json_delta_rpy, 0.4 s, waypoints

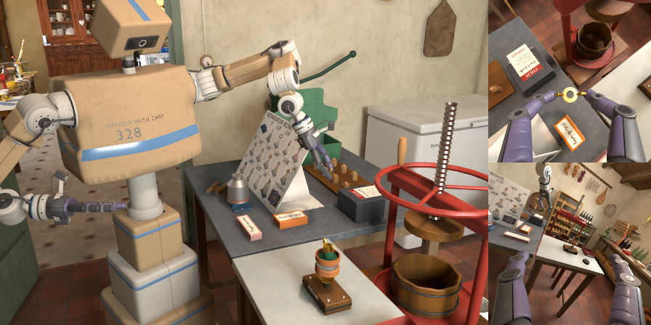R 359 -233 1061, 55 83 -9, 78 -47 41, 126, tips 0 -74 146, 0 74 147. L 502 378 1019, 43 28 -86, 54 -84 0, 43, tips 0 31 146, 0 -29 146. Base. Camera 1223 -544 1492, -72 59 -36, 64 77 -3

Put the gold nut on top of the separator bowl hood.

{"right": {"rotation": {"roll": -0.2, "pitch": 0.0, "yaw": -0.2}, "index": {"index_x": 0.0, "index_y": -0.1, "index_z": 0.0}}, "left": {"position": {"x": -13.7, "y": -38.1, "z": 4.0}, "rotation": {"roll": -0.5, "pitch": 0.7, "yaw": -4.1}, "grip": 0.22, "thumb": {"thumb_x": 0.0, "thumb_y": -15.2, "thumb_z": -3.8}, "index": {"index_x": 0.0, "index_y": 21.1, "index_z": -6.0}}, "base": {"forward": 0.6, "left": 0.1, "turn_left": 0.0}}
